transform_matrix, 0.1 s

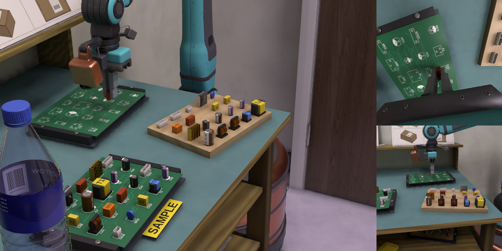R 590 100 918, 0 1 -100, -15 99 1, 10. Camera 1655 1109 1582, -72 -52 -46, -58 82 -2
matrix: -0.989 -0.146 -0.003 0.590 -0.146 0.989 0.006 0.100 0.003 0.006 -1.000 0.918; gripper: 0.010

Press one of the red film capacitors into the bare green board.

matrix: -0.979 -0.206 0.001 0.606 -0.206 0.979 -0.001 0.068 0.000 -0.002 -1.000 0.910; gripper: 0.000
